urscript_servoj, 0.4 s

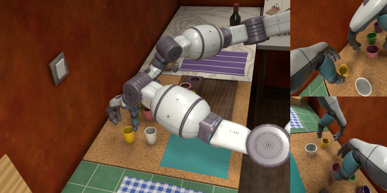R joints 83 26 -58 78 -133 64 -159, 901 -63 97, -1 1 -100, 93 38 0, 70, tips 22 13 154, 34 103 155, 9 103 155. L joints 83 18 -46 62 47 -64 0, 964 75 98, 1 0 -100, -88 47 -1, 70, tips 22 -13 153, 33 -103 155, 9 -103 154. Torso joints 472. Camera 625 1017 916, 21 -79 -58, -98 -18 -10
servoj([1.4518, 0.4557, -1.0134, 1.3578, -2.3187, 1.1232, -2.7707]) # right
rq_move(105) # right
set_thumb([0.022, 0.013, 0.154]) # right
set_index([0.034, 0.103, 0.155]) # right
set_middle([0.009, 0.103, 0.155]) # right
servoj([1.4439, 0.3070, -0.8051, 1.0834, 0.8236, -1.1148, 0.0079]) # left
rq_move(105) # left
set_thumb([0.022, -0.013, 0.153]) # left
set_index([0.033, -0.103, 0.155]) # left
set_middle([0.009, -0.103, 0.154]) # left
set_torso([0.472])

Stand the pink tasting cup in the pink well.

servoj([1.4394, 0.4618, -1.0157, 1.3569, -2.3256, 1.1035, -2.7709]) # right
rq_move(115) # right
set_thumb([0.022, 0.016, 0.154]) # right
set_index([0.034, 0.100, 0.155]) # right
set_middle([0.009, 0.099, 0.155]) # right
servoj([1.4430, 0.3077, -0.8047, 1.0856, 0.8224, -1.1136, 0.0095]) # left
rq_move(104) # left
set_middle([0.009, -0.104, 0.154]) # left
